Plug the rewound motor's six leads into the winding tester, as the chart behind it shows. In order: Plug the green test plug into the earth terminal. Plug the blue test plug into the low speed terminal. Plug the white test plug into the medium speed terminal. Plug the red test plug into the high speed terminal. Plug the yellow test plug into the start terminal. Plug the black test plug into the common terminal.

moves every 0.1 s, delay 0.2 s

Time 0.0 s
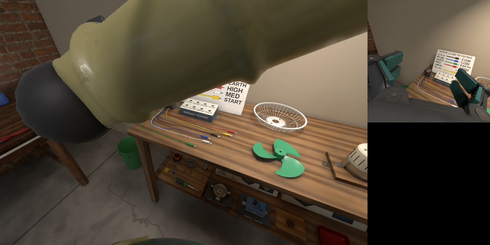C537 R471528340501512599598521497112e578473256 E545537

hold
B500500503
B500500510
B500500519
R499500500 B500500529
B500500539
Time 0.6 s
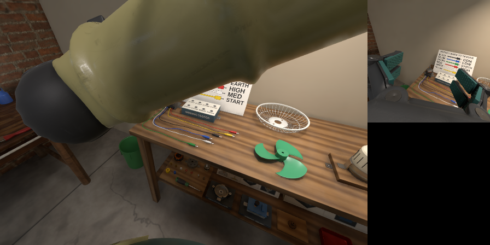C537 R471528340501512599598521497112e578473256 E545537

R499500500 B500500548
B500500556
B500500562
R499500500 B500500568
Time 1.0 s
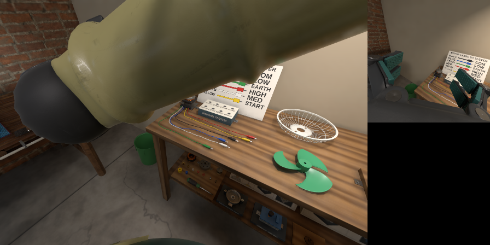C537 R471528340501512599598521497112e578472254 E545537

B500500573
B500500577
B500500579
B500500580
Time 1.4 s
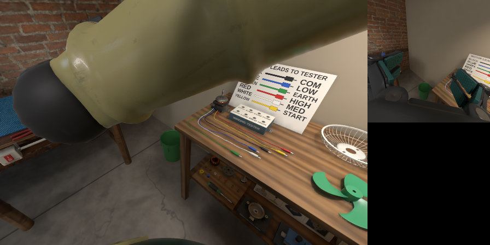C537 R471528340501512599598521497112e578472254 E545537

B500500580
B500500579
B500500577
B500500572
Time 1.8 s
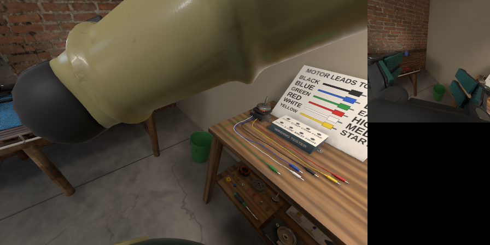C537 R471528340501512599598521496112e578472253 E545537

B500500567
B500500561
R500500500 B500500554
B500500546
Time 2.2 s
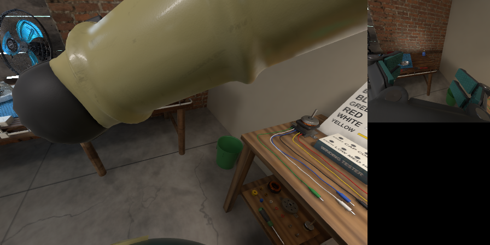C537 R471528340501512599598521496112e578472254 E545537

B500500537
R501500500 B500500528
B500500519
hold
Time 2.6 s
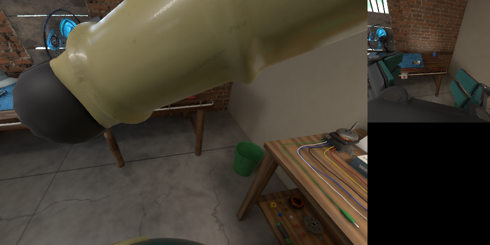C537 R471528340501512599598521496112e578472255 E545537

R501500500
hold
hold
hold
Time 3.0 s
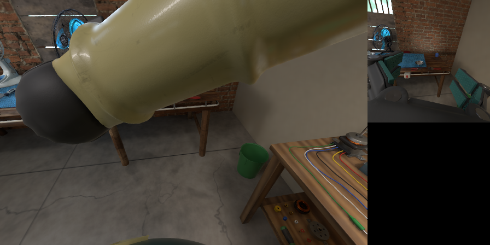C537 R472528340501512599598521496112e578473256 E545537

hold
E488500
E464500
E431500
E399500
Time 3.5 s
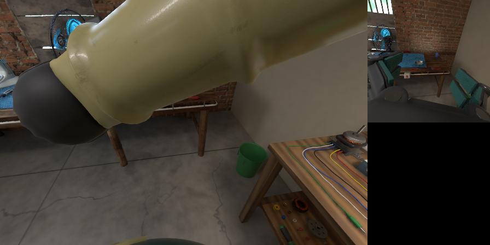C537 R469528340498512599598521499112e577473258 E543537

E373500
E358500
E355500
E364500
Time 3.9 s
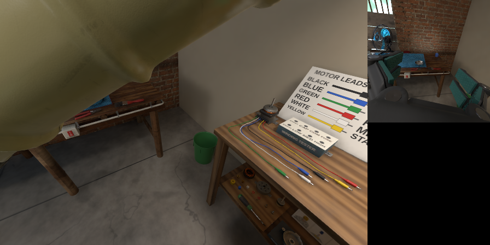C537 R424528316457512589589521540112e556473287 E518537

E385500
E415500
E450500
hold
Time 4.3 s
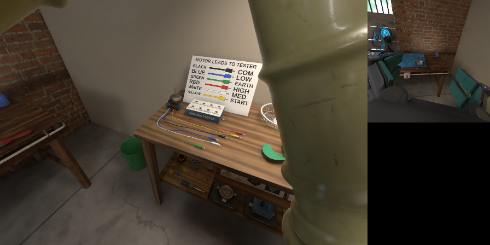C537 R388528260415512552553521582112e514473308 E486537

hold
hold
hold
hold
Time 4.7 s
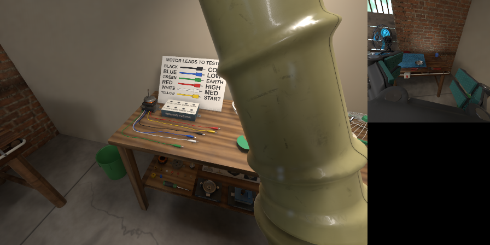C537 R384528246410512541543521588112e504473309 E479537

hold
R505503505500502500460
R512506512499506500460
R520510521499511499460
R526514528498515499460
R529515531498517499460
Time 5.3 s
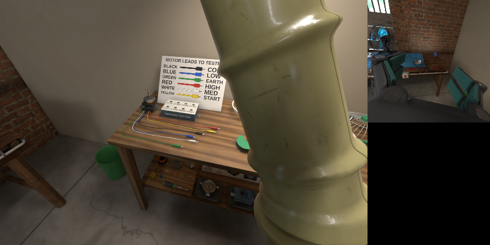C537 R387530249411512544546522586094e505472309 E479537

R530515531498519499500
R529515530498520498500
R527515528498520498500e500495490
R525514528497521499500e498496490
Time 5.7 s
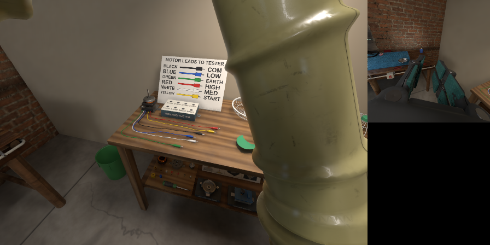C537 R399536261424515564565523572030e508471308 E479537

R525513526497521499500
R524512525498520498500
R522511525498520498500e499492484
R522512525498521498500e502487474
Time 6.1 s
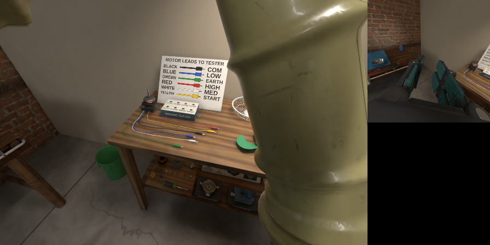C537 R410543274446520582584524549030e508469305 E479537

R522511523498521499500e499492481
R521511522497520499500e498496487
R520512524497520498500e501491479
R520511523498520498500e499493482
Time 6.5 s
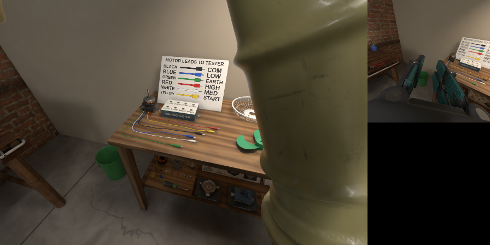C537 R419548285472523593595523522030e508466299 E479537

R520510521498520499500
R519511524497520499500e495500496
R519511525497520499500e498495484
R520510522498520499500e497497486
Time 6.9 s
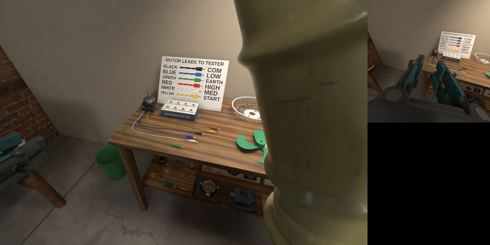C537 R428553295501527596597522493030e507464294 E479537

R519510521498519499500
R518512524497519498500e494503502
R519511524497520498500e494498489
R520510522497520499500e494499492
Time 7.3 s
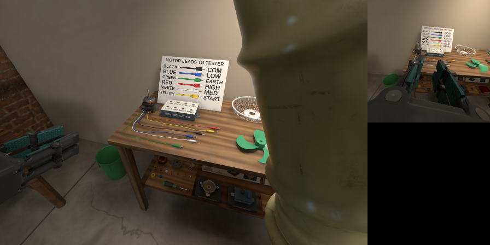C537 R437558305528530591592520465030e506464290 E479537

R519510522498519499500e494504506
R519512526498519499500
R520512526497519499500e493504504
R520511524497519499500e491501494
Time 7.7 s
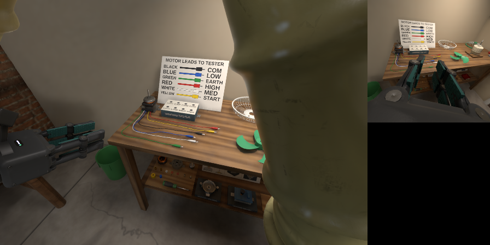C537 R445563316554533577578516439030e503465290 E479537

R520510524498519499500
R520512526498519499500
R521513528497519499500
R522512526498519498500e491508508
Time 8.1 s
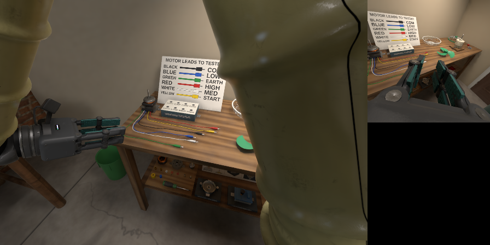C537 R454568327575534557557512419030e500467291 E479537

R523512526498519498500e489507504
R522512527498518499500
R524513531498518499500
R526514533498519499500e496513522
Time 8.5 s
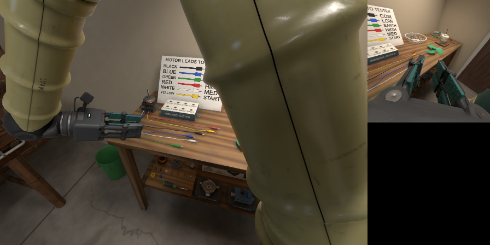C537 R464573339589534531531507405030e496470297 E479537

R527515532497519499500e492513516
R528516532498518499500e497515524
R529519535498518499500e504519536
R529527535498517499500e496523533
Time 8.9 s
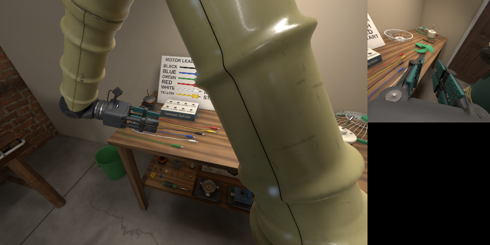C537 R475579352594533503502503400030e494476307 E479537

R525534530498515499500e486526526
R517541520499508499500
R512546513
R507541506
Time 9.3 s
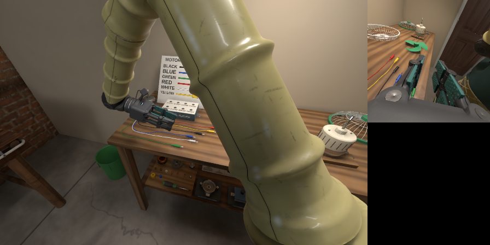C537 R487591367592531477475500403030e492486321 E479537

R501529501
R499516499
R499509500
R500504500
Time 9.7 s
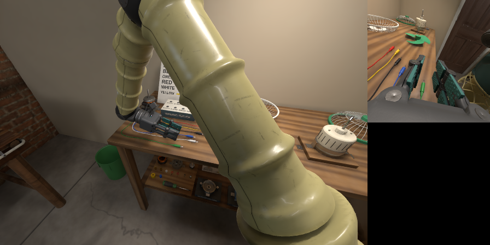C537 R491608370592530475474500404030e488496329 E479537

hold
hold
hold
hold
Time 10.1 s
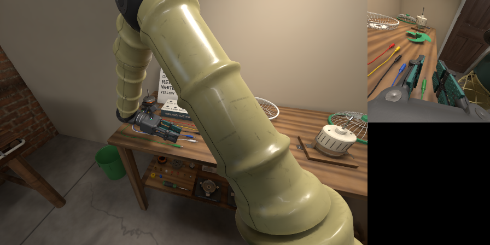C537 R491610371592531475474500403030e487497330 E479537

hold
hold
R499500499
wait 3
R500503500500500500489
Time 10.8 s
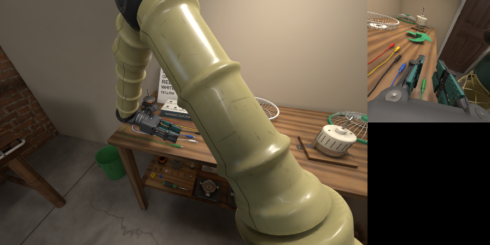C537 R490610370592531476474500403030e487497330 E479537

R499506500e500504505
R497512499e498508506
R496516498e494511506
R497519498500499500500e493512506
R498518499
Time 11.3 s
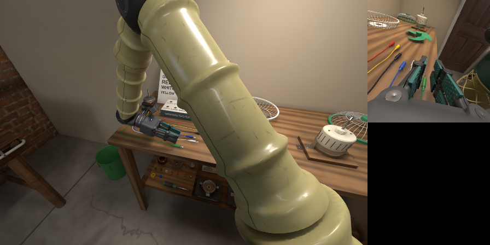C537 R490613370592531475474500403019e486499331 E479537

R499514499
R499509500
R500505500
hold
